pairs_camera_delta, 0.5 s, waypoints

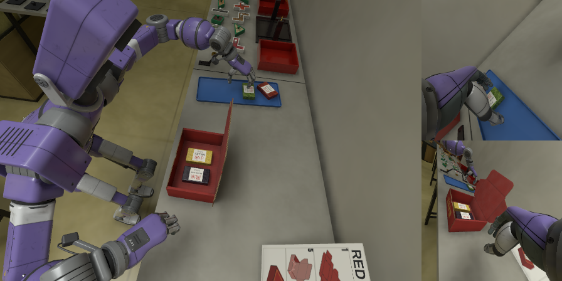R -128 227 535, 15 38 91, 75 -65 15, 25, tips 15 27 125, 21 67 125, 4 67 125, -13 67 121. L 132 -264 962, 0 46 89, -96 -24 12, 73, tips 15 -3 124, 21 -91 125, 4 -91 125, -13 -91 122. Base. Camera 1528, 6 -55 -83

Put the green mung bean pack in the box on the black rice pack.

R: position x=+0 y=+0 z=+0 grip=+1 thumb thumb_x=+0 thumb_y=+0 thumb_z=+0 index index_x=+0 index_y=+0 index_z=+0 middle middle_x=+0 middle_y=+0 middle_z=+0 | L: position x=+60 y=-19 z=+40 rotation rx=+1.4 ry=-6.9 rz=-11.8 grip=+1 thumb thumb_x=+0 thumb_y=+0 thumb_z=+0 index index_x=+0 index_y=+0 index_z=+0 middle middle_x=+0 middle_y=+0 middle_z=+0 ring ring_x=+0 ring_y=+0 ring_z=+0
